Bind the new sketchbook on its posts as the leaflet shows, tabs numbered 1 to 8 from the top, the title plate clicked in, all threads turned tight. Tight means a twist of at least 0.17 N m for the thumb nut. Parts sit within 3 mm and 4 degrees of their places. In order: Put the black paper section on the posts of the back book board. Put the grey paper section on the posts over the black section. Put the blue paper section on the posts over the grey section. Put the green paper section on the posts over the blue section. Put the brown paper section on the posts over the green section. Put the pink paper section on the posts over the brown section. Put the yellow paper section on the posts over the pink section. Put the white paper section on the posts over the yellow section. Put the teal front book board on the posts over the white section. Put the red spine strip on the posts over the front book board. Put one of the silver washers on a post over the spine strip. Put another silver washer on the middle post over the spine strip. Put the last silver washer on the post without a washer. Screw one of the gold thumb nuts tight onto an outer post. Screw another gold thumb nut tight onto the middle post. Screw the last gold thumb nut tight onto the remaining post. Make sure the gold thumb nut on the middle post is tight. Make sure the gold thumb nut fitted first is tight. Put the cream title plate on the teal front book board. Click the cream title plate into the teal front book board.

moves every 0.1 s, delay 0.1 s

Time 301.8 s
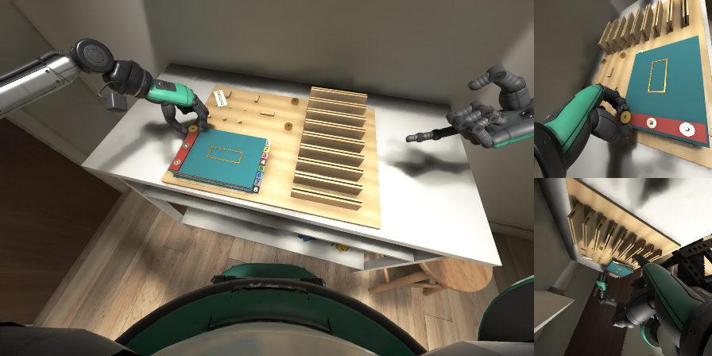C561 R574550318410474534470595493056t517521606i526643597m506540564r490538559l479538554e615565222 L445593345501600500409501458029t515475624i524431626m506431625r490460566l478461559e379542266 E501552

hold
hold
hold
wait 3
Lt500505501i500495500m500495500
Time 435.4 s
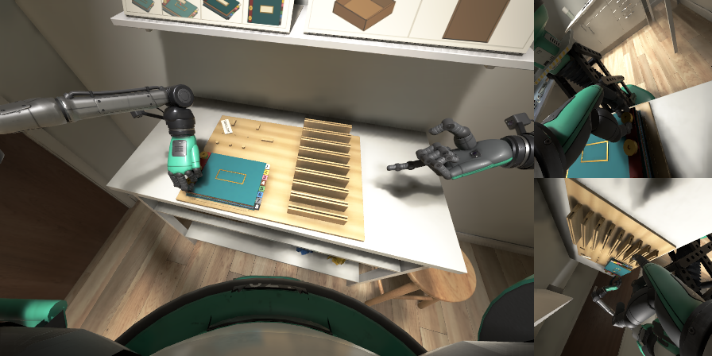C557 R575570324410473533469595494056t517521606i526643597m506540564r490538559l479538554e612571226 L440613326499600500497500600016t514471624i523438625m506441625r489457556l478458551e396537290 E501552

L499500500500497500500t501492498i500504499m500505498
L499500500500494500500t500497500i500501500m500502500
L499500500500486500500t500501500i500499500m500499500
L499499500501475500500t500501500i500498500m500499500
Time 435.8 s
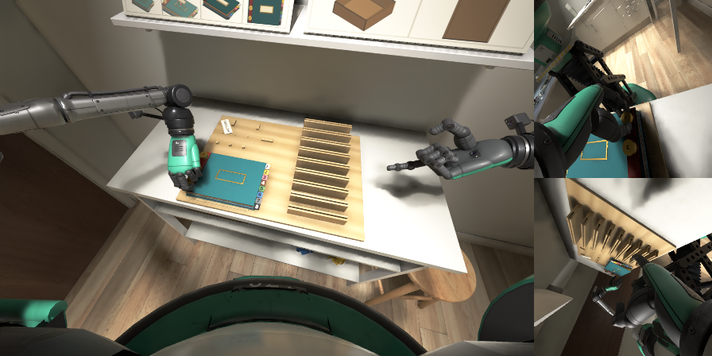C557 R575570324410473533469595494056t517521606i526643597m506540564r490538559l479538554e612571226 L440613326499600500488500599018t514472624i524437625m506440625r489457556l478458551e395538290 E501552

L499499500501462500500t501502500i500498500m500498500e480500482
L500498499501452499500t501502500i500497500m500498500
L501498499500447499500t501502500i500497500m500498499e471498469
L501498500500446500500t500501500
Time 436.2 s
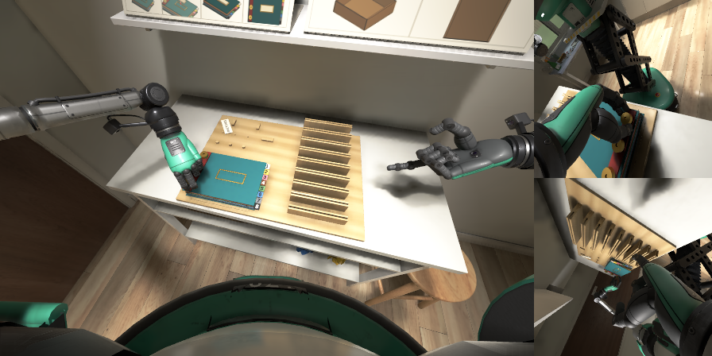C557 R575570324410473533469595494056t517521606i526643597m506540564r490538559l479538554e612571226 L440612326499600500432499573024t514474624i524434625m506436625r489457556l478458551e386537280 E501552

L501499500500446500500m500497500r500501501l500501501
L501499500501445499500i500499500m500496500l500500503e474493460
L501499500501445499500t501500500i500499500r500502506l500501504
L501498500501446499500m501498500r500501504
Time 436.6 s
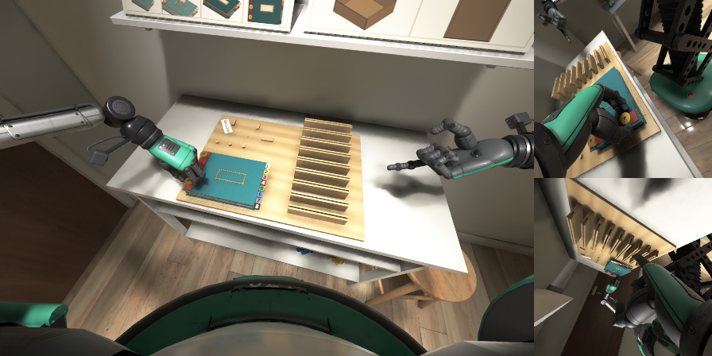C557 R575570324410473533469595494056t517521606i526643597m506540564r490538559l479538554e612571226 L440612326499600500400499505027t514475624i524433625m506432625r490458558l478459554e376535265 E501552

L501499499500451499500r500501506l501502505
L501499500500456499500r500501505l501502503
L501499500501460500500l501501503
L501498500501463500500
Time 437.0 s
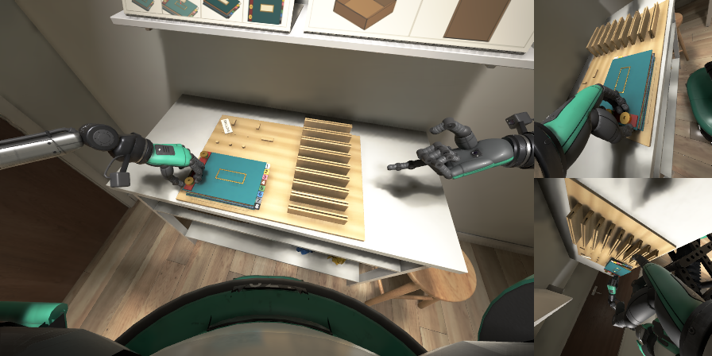C557 R575570324410473533469595494056t517521606i526643597m506540564r490538559l479538554e612571226 L440612326499600499418499443028t515475624i524432625m507432625r490460565l478461558e372533253 E501552

L501498500501464500500r500500501
L500499500500463500500
L500499501501462500500
L500499502501461500500
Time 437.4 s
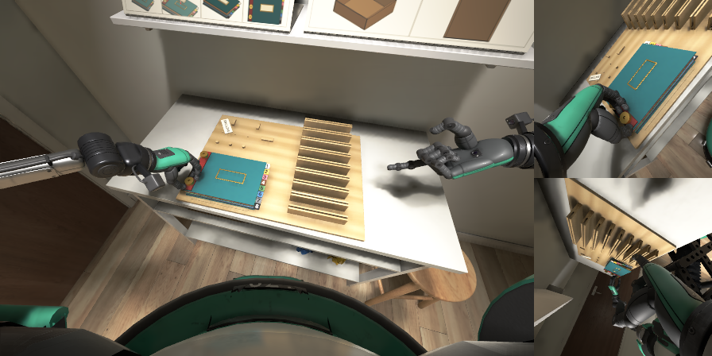C557 R575570324410473533469595494056t517521606i526643597m506540564r490538559l479538554e612571226 L440612325500600499457499410028t515475624i524432625m507432625r490460566l478461559e371534250 E501552

L500499502501457500500
L499499502501451500500
L499500501501448500500
L500501501500447501500e522514546
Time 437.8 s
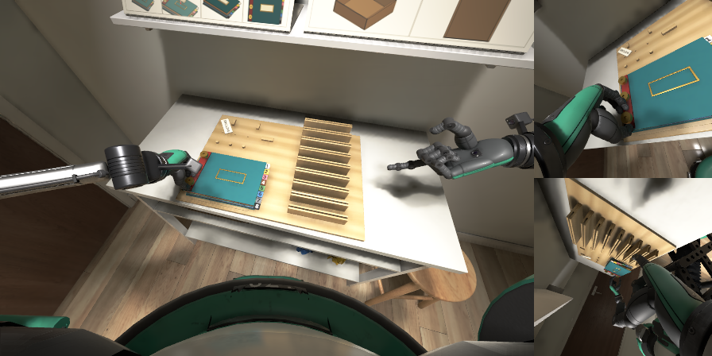C557 R575570324410473533469595494056t517521606i526643597m506540564r490538559l479538554e612571226 L440612326501600500523500403028t515475624i524432625m507432625r490460566l478461559e374538260 E501552

L500501501500452501500
L500500501500461501500
L499501500499475501500e515506522
L499501499499489501500
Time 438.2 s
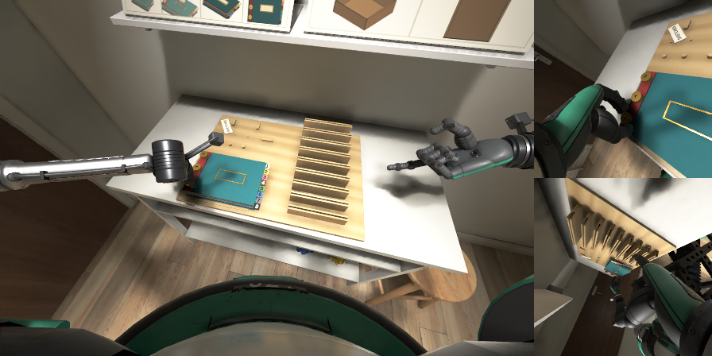C557 R575570324410473533469595493056t517521606i526643597m506540564r490538559l479538554e612571225 L440612326501600501571500430028t515475624i524432625m507432625r490460566l478461559e382543274 E501552

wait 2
L500500500
hold
Lt500497500i500503500m500503500
Lt500496500i500504500m500504500
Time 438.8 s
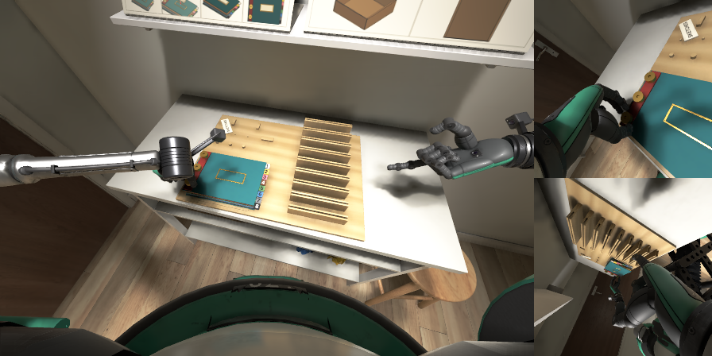C557 R575570324410473533469595494056t517521606i526643597m506540564r490538559l479538554e612571226 L440612326500600500573500432027t515474624i524433625m507432625r490460566l478461559e383543275 E501552

Lt500496500i500504500m500504500
Lt500496500i500504500m500504500
Lt500501500i500505500m500504500
Lt500501500i500501500m499500500
Lt500495499i499502499m500501499
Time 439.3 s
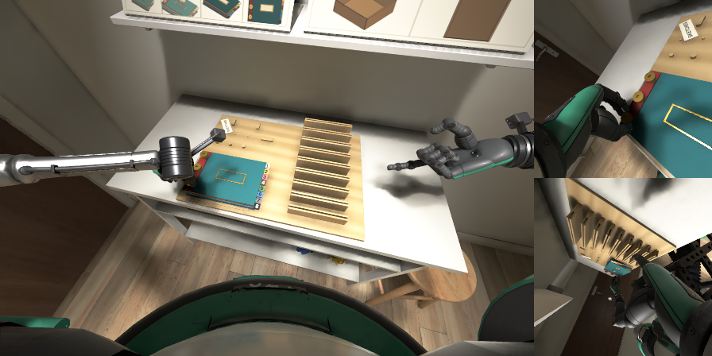C557 R575570324410473533469595494056t517521606i526643597m506540564r490538559l479538554e612571226 L440612326500600500573500432020t515472624i524437626m507437625r490460566l478461559e383542275 E501552

Lt501488497i499503498m500503498r500500497l501499498
L500500500500503500500t501488497i499504498m500504498
L500500500500512500500t501492498i500504499m500503499r500500497l501500497
L500499500500524500500t501492498r500500497l501500498
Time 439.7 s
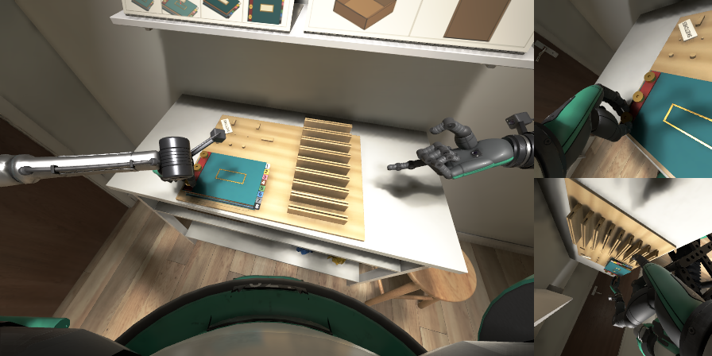C557 R575570324410473533469595494056t517521606i526643597m506540564r490538559l479538554e612571226 L440612326500600500572500431018t515470624i524437625m506437624r490460564l479460557e383542275 E501552

L500499499500537500500m500503499l500500498
L500500499500547499500i499505499m500504499r500500497l500500498
L500500499500552499500t500491498l500500498
L500500499500552499500t499490497i499506498r500499497l500499498
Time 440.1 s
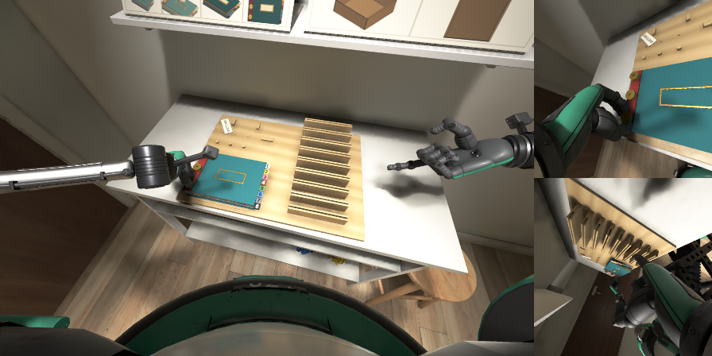C557 R575570324410473533469595494056t517521606i526643597m506540564r490538559l479538554e612571226 L440613326500600499521499402017t516470624i524437625m506438625r490460560l479460554e374537258 E501552

L500500499500547499500t499489497m500505498l500499498
L500501498500543499500r500499498l500499498
L500501499500540499500r500499498
L499501499500537499500l500499499
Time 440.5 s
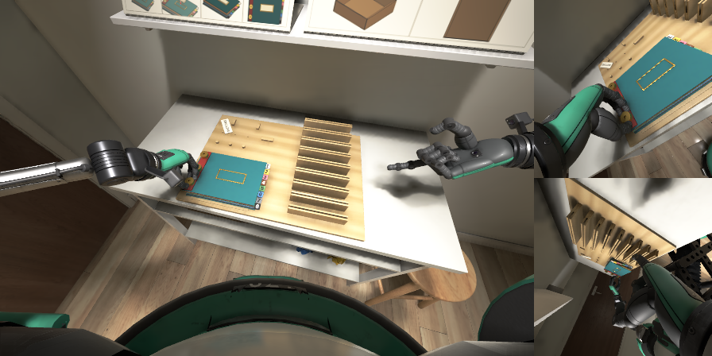C557 R575570324410473533469595494056t517521606i526643597m506540564r490538559l479538554e612571226 L440612326499600500456499410017t516469624i524437625m506437625r490459557l478459552e371534250 E501552

L499501499499535499500
L499501499499535500500r500498499e502496511
L499501499500537500500
L499500499500538500500
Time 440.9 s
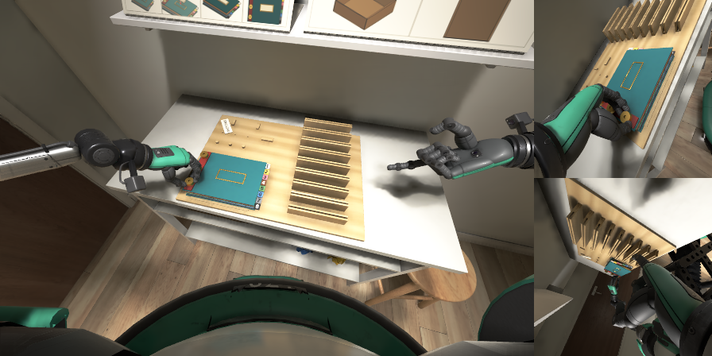C557 R575570324410473533469595494056t517521606i526643597m506540564r490538559l479538554e612571226 L440612326499600500418499443016t515468624i524437625m506437625r490457556l478458551e372533253 E501552

L499501499499542499500
L499501499499548499500
L499500499500552499500
L499500499500553500500
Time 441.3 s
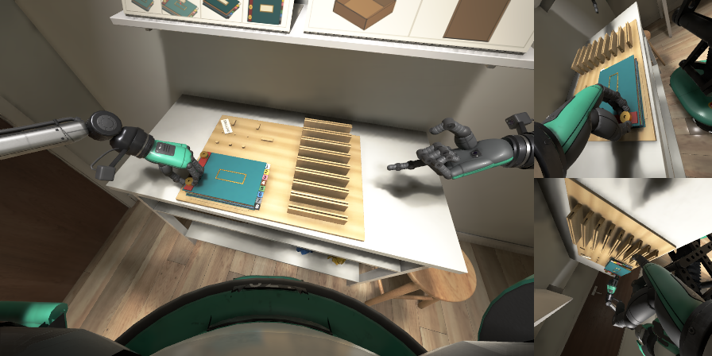C557 R575570324410473533469595494056t517521606i526643597m506540564r490538559l479538554e612571226 L439613326500600500400500504016t515468624i524437625m506436625r490457556l478458551e376536266 E501552

L499500500500552500500e524504539
L499500500499552500500
L498500500499552501500
L498500500500552501500e528500531
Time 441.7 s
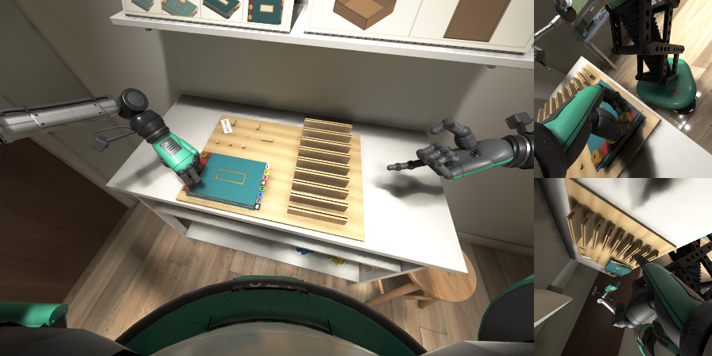C557 R575570324410473533469595494056t517521606i526643597m506540564r490538559l479538554e612571226 L440613326500600500430500572016t515468624i524438625m506436625r490457556l478458551e387538281 E501552

L498500500500546500500t502490498i498506499m500507498
L498500500500537500500
L498500500500523501500
hold
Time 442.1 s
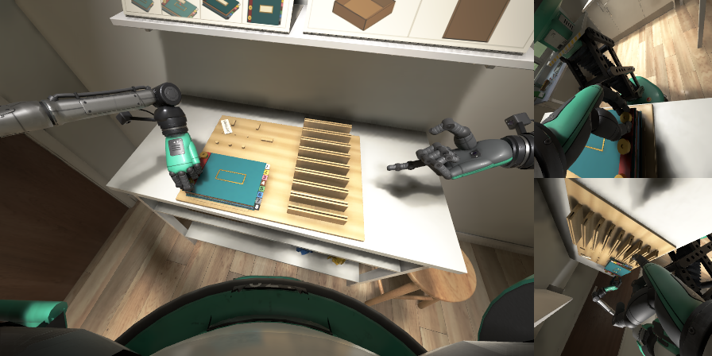C557 R575570324410473533469595494056t517521606i526643597m506540564r490538559l479538554e612571226 L440613326501600500480500598017t515469624i524438625m506437625r490457556l478458551e394538288 E501552

hold
L498500500500498500500t502490497i499505498m500505498
L498500500500495500500t501496499i500502499m500503499
L498500500500486500500t500501500i500499500m500499500
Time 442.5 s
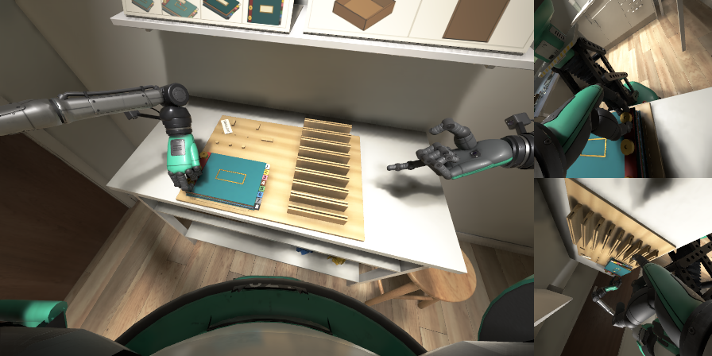C557 R575570324410473533469595494056t517521606i526643597m506540564r490538559l479538554e612571226 L440613326500600500487500599017t515469624i523438625m506437625r490457556l478458551e395538289 E501552

L498499499501475500500t500501500e488497491
L499498499501465500500t501502500i500498500m500499500
L499497499500457500500t501502500i500498500m500498500
L500497500500454500500t500504500i500496500m500497500
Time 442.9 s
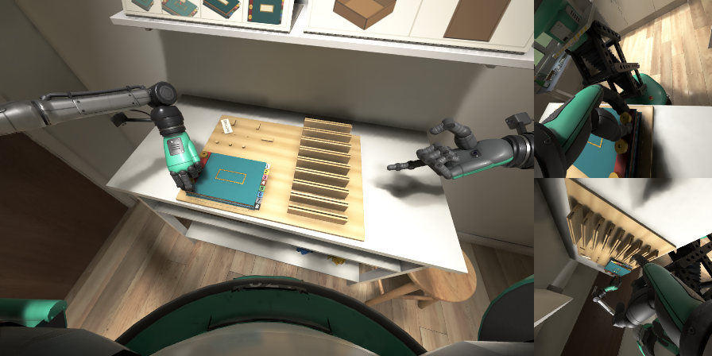C557 R575570324410473533469595494056t517521606i526643597m506540564r490538559l479538554e612571226 L440612326499600500451500587021t515472624i524436625m506434625r490457556l478458551e388537283 E501552

L501498500501453500500t500503500m500497499
L501499499501453500500m500498499e475495466
L501499499501453499500i500499500m500499500r500501501l500500501
L501499500501453499500i500499500m500501500r500502504l501502503
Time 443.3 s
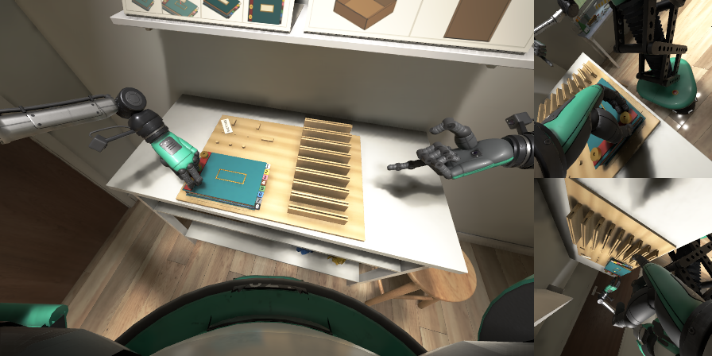C557 R575570324410473533469595494056t517521606i526643597m506540564r490538559l479538554e612571226 L439612326499600500408499539028t515475624i524433625m506431625r490457556l478458551e379536270 E501552

L501500500500453499500m500501500r500501503l500501503
L501500500500454500500r500502506l501502505
L500501500501455500500r500501504l500500503
L501500500501460499500r500500504l500500503
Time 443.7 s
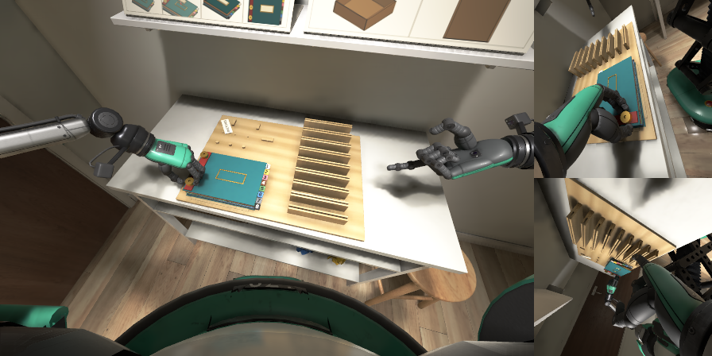C557 R575570324410473533469595494056t517521606i526643597m506540564r490538559l479538554e612571226 L439612326499600499404498473028t515475624i524432625m506432625r490459561l478460556e373534256 E501552

L501499500501468499500r500500502l500500502
L501499500501481499500r500500502
Lr500500502
L500500500r500500502l501500501
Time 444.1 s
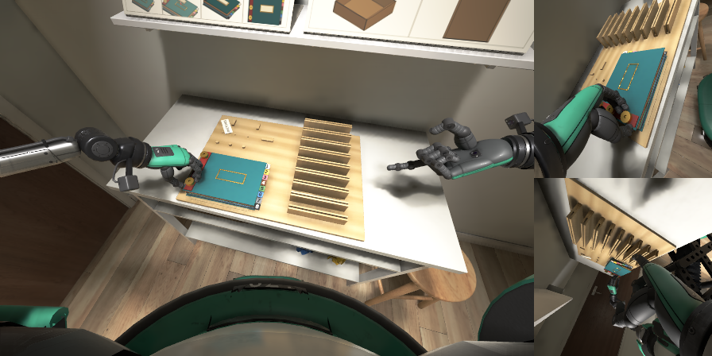C557 R575570324410473533469595494056t517521606i526643597m506540564r490538559l479538554e612571226 L440612326500600500421500439028t515475624i524432625m506432625r490459564l478460558e371534252 E501552

L500500500
hold
Ll500501501
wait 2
L500500500
L500501501
hold
